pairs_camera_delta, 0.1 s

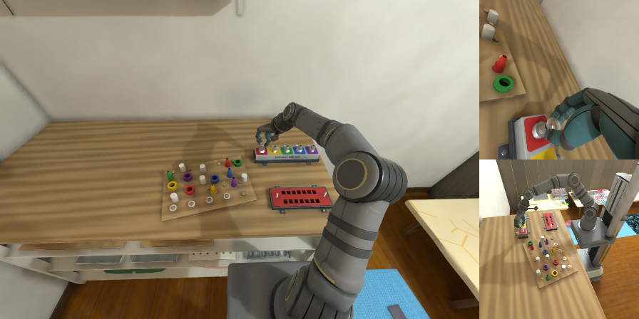R 100 -69 758, -1 69 73, -65 -56 52, 16, tips 13 25 104, 19 54 105, 6 54 105. Base. Camera 584, 0 -70 -72

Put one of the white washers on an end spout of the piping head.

position x=+0 y=+0 z=+0 rotation rx=+0.1 ry=+0.0 rz=+0.0 grip=-15 thumb thumb_x=+2 thumb_y=+20 thumb_z=-8 index index_x=-2 index_y=-12 index_z=-4 middle middle_x=-1 middle_y=-11 middle_z=-5 | base forward=+0 left=+0 turn_left=+0.0
